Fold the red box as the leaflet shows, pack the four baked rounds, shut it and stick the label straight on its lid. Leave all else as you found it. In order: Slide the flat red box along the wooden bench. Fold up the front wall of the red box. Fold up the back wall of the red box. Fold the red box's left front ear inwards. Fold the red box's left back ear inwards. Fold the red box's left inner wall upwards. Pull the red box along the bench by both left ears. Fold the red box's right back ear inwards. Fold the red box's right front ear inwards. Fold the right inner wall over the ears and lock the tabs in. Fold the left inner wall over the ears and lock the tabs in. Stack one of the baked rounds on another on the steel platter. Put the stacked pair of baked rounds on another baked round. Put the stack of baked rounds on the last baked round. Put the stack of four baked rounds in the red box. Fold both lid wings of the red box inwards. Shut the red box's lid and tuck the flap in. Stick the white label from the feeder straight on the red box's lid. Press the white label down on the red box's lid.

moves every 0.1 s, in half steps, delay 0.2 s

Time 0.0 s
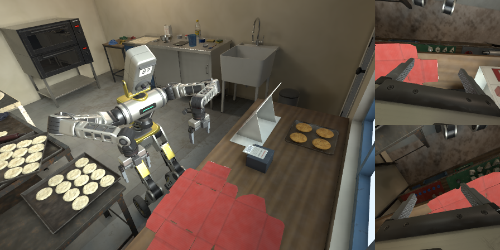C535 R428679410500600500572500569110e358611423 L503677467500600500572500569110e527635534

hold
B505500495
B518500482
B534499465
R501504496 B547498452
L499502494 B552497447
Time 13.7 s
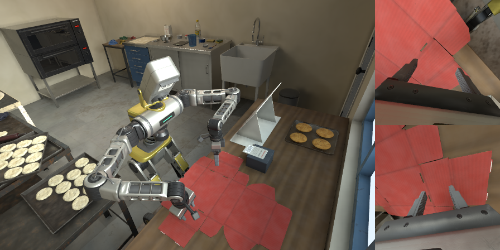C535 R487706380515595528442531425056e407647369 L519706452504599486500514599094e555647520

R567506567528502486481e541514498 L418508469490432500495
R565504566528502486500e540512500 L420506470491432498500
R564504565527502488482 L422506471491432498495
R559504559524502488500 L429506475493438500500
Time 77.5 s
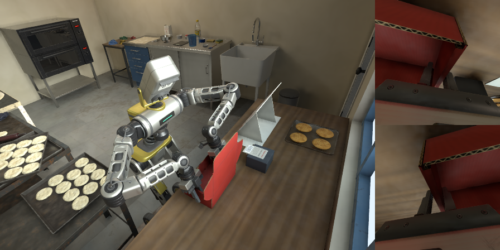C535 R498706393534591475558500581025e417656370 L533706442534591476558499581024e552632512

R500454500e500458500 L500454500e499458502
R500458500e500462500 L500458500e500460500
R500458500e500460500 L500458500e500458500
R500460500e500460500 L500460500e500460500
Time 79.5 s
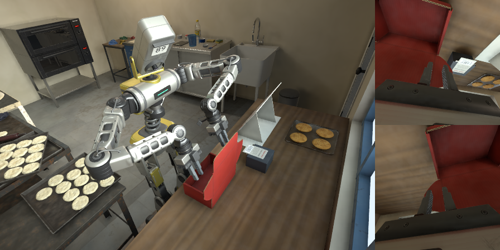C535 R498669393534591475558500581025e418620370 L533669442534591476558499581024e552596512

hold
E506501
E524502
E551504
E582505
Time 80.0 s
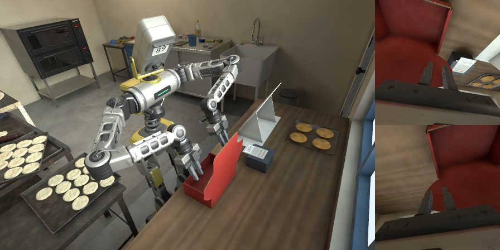C535 R498669393534591475558500581025e417619370 L533669442534591476558499581024e552596512

E612507
E636509
E653510
E662510
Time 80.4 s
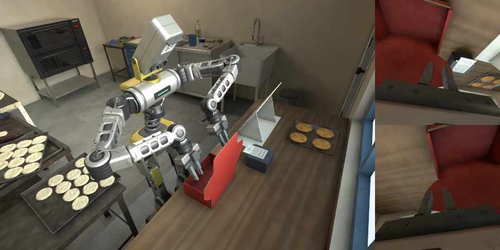C535 R498669393534591475558500581025e417619370 L533669442534591476558499581024e552596512

E663510
E655510
E639509
E616508
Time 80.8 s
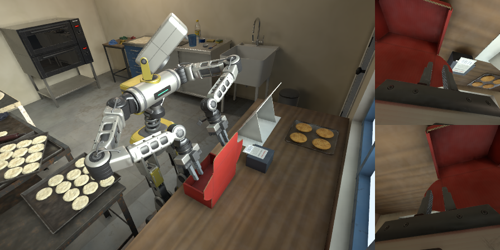C535 R498669393534591475558500581025e417619370 L533669442534591476558499581024e552596512

E587506
E554504
hold
hold
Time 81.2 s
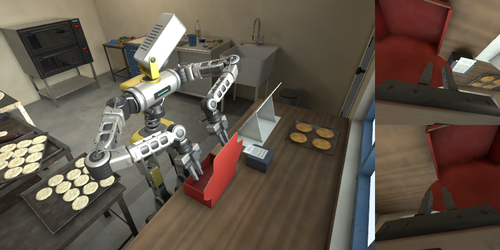C535 R498669393534591475558500581025e417619370 L533669442534591476558499581024e552596512

hold
hold
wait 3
B500500498
B499500492
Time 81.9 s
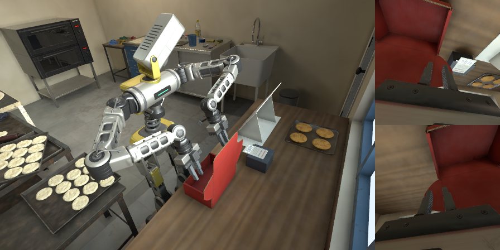C535 R498669393534591475558500581025e417619370 L533669442534591476558499581024e552596512

B498500486
B497500479
B496500473
R498500499 L498500499 B495500466
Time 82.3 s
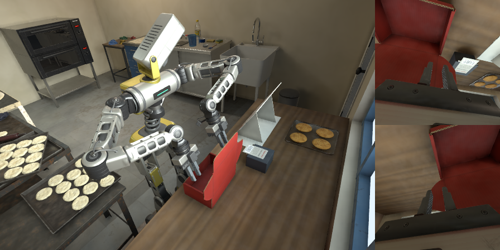C535 R494669391533591474561500579025e412619371 L531669439533591475562499579024e552596508

B494500461
B494500455
B493501450
B492501444
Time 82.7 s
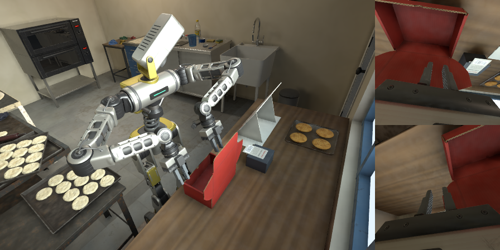C535 R479669387530591470570500571025e396619376 L521669430530591471570499571024e551596496

L500500500 B492500439
B491500435
R498500499 L499500497 B490501431
B490501428
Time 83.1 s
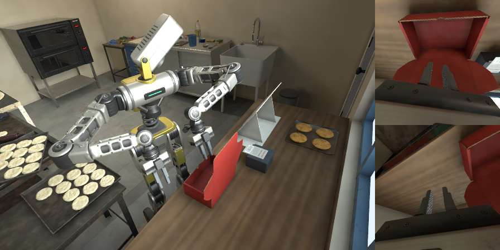C535 R456669383524591465582500558025e372619388 L506669418525591466582499558024e546596478

B490501424
B489501421
B489501419
B488500417
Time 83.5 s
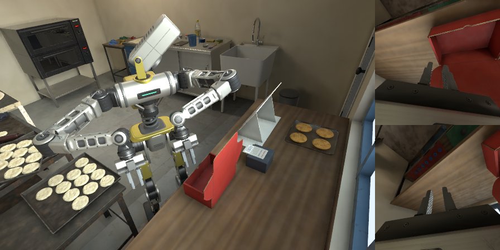C535 R431669385517591461591500541025e353619403 L486669409518591462591499540024e539596463

R500500500 B488500415
B488501415
B488502415
B488501414
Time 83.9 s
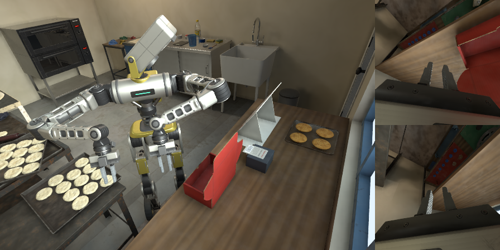C535 R396669395505591458599500513025e324619438 L456669403507591459599499513024e520596438

B489501415
L498500501 B489501416
B489501418
B489501420
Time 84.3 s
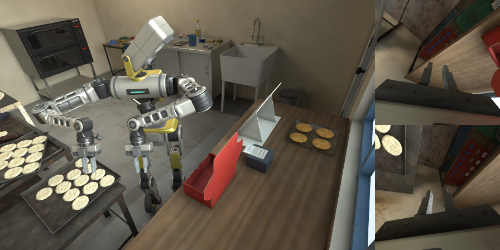C535 R369669412495591458599500488025e310619472 L428669405496591459599499488024e499596422

B489501422
B489500425
B490500429
B491500433
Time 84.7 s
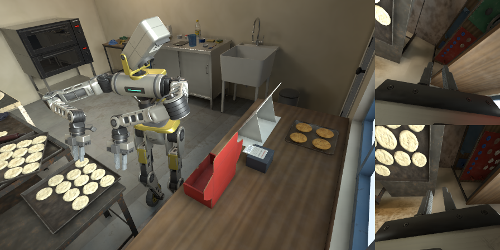C535 R350669431486591460595500468025e305619498 L407669412487591460595499467024e482596415

L502500499 B491501437
B492501442
B493501447
B493500452
